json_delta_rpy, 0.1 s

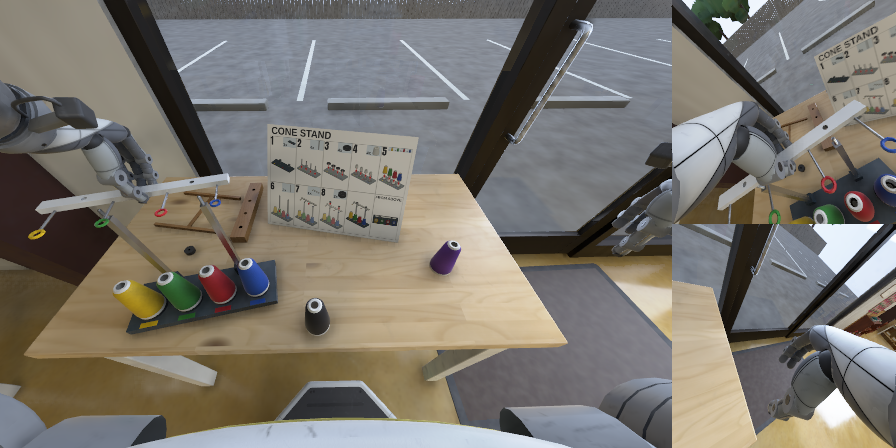R 364 -498 252, -1 0 -100, 64 -77 0, 60, tips 12 12 134, 26 89 136, 7 89 135, -11 43 71. L 432 317 309, 3 1 -100, -98 -22 -3, 16, tips 16 -34 134, 24 -66 135, 7 -66 135, -11 -65 132. Base. Camera 131 -2 549, 67 -1 -74, -2 -100 0

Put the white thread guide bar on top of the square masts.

{"left": {"position": {"x": -0.4, "y": 0.0, "z": -1.8}, "grip": 0.01}}
